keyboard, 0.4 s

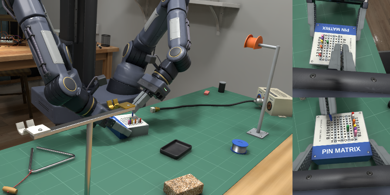R -49 385 862, 70 57 42, 51 0 -86, 100. L -8 341 905, -61 71 -36, -52 0 86, 3. Camera 410, 3 32 95, 100 -10 0

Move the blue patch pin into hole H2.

R> x10 L> f8 w1 z10
